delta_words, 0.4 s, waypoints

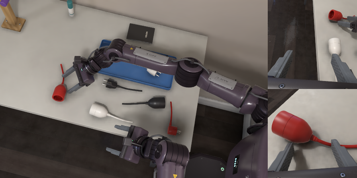R -189 1144 527, -74 61 -28, -35 0 94, 70. L 16 991 249, -67 66 35, 33 -16 93, 72. Camera 1964, 8 91 41, 100 -8 0

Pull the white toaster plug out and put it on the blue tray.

R right 12 up 14 away 4 tipnear 3 cw 4 tipright 2 close 13 L right 0
